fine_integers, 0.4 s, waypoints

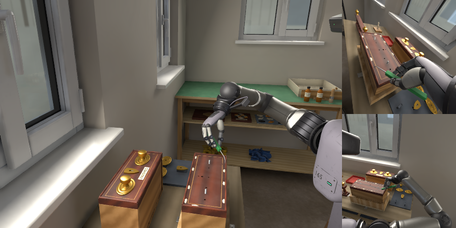R 403 -181 212, -9 41 -91, 97 23 1, 8, tips 12 27 105, 18 47 105, 3 47 106, -11 42 103. Base. Camera 676 578 603, -14 -93 -34, -99 15 0
40277,-18130,21182,-17253,-21825,-3907,752,1239,2695,10469,1819,4717,10545,347,4699,10560,-1102,4183,10267,0,0,0

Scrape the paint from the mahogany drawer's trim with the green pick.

42897,-11008,21144,-17238,-21839,-3935,0,1100,4044,10052,1705,4060,10325,322,4299,10357,-1022,4011,10150,-1,-13,-1
